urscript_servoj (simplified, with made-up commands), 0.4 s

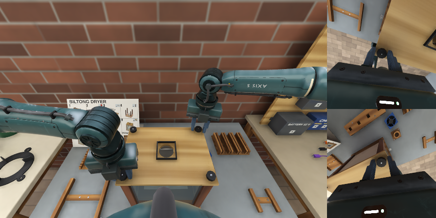R joints 100 36 -107 101 -83 78 -103, 460 -139 319, 0 1 -100, -24 -97 -1, 34. L joints 88 42 -94 138 86 -88 103, 281 121 318, 0 0 -100, 12 -99 0, 34. Torso joints 492. Base. Head 0 40. Camera 114 0 709, 77 0 -64, 0 -100 0
right: servoj([1.7497, 0.6208, -1.8645, 1.7571, -1.4565, 1.3547, -1.7933])
right: rq_move(177)
left: servoj([1.5438, 0.7294, -1.6331, 2.4109, 1.4974, -1.5352, 1.8017])
left: rq_move(176)
set_torso([0.492])
set_base([0.000, 0.000, 0.0000])
set_head([0.0009, 0.6984])

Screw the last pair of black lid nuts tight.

right: servoj([1.7381, 0.6247, -1.8519, 1.7590, -1.4681, 1.3603, -2.5047])
right: rq_move(216)
left: servoj([1.5239, 0.7291, -1.6188, 2.4085, 1.4908, -1.5470, 2.5173])
left: rq_move(216)
set_base([0.000, 0.000, -0.0003])
set_head([0.0025, 0.6977])
